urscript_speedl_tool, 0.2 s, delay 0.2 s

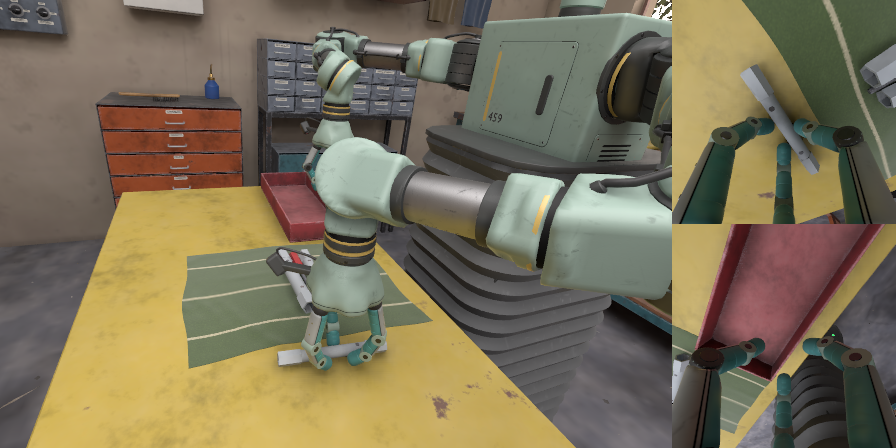R 10 276 807, 0 100 0, 93 0 36, 49, tips 0 -33 147, 28 17 146, -28 16 147. L 32 356 365, 0 100 0, -26 0 96, 27, tips 0 22 146, 18 -11 147, -19 -11 147. Base. Camera 373, 4 42 91, 100 -8 0

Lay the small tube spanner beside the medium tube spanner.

speedl(in_tool([0.000, 0.000, 0.000, 0.00, 0.00, 0.00]), a=5) # right
rq_move(166) # right
set_thumb([0.000, 0.000, 0.000]) # right
set_index([0.000, 0.000, 0.000]) # right
set_middle([0.000, 0.000, 0.000]) # right
speedl(in_tool([0.000, 0.000, 0.000, 0.00, 0.00, 0.00]), a=5) # left
rq_move(231) # left
set_thumb([0.000, -0.021, -0.007]) # left
set_index([-0.015, 0.007, -0.006]) # left
set_middle([0.017, 0.007, -0.008]) # left
set_base([0.000, 0.000, 0.00])
